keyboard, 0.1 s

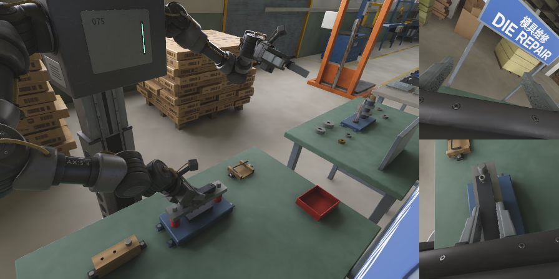R -3 557 520, 55 71 44, 62 0 -78, 24. L 253 185 674, 43 7 -90, -84 -34 -43, 110. Base. Camera 670, 3 55 83, 100 -6 0

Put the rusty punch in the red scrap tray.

R> r2 x23
